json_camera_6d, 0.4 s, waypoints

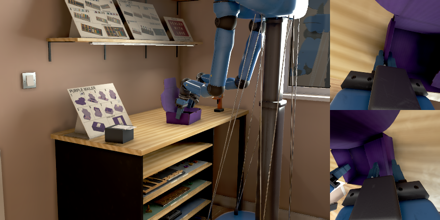R 174 -20 2654, -37 93 -4, 38 19 90, 38. L 89 45 2455, -23 94 25, 41 -14 90, 13. Base. Camera 493, 1 -99 -16
{"right": {"position": [0.174, -0.020, 2.654], "rotation": [-0.847, -0.318, 0.427, 0.384, 0.190, 0.903], "gripper": 0.038}, "left": {"position": [0.089, 0.045, 2.455], "rotation": [-0.884, -0.307, 0.354, 0.410, -0.140, 0.901], "gripper": 0.013}, "base": [0.000, 0.000, 0.000]}

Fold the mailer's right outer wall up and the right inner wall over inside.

{"right": {"position": [0.175, 0.007, 2.652], "rotation": [-0.874, -0.309, 0.374, 0.412, -0.065, 0.909], "gripper": 0.035}, "left": {"position": [0.088, 0.050, 2.455], "rotation": [-0.884, -0.306, 0.354, 0.410, -0.141, 0.901], "gripper": 0.030}, "base": [0.000, 0.000, -0.001]}
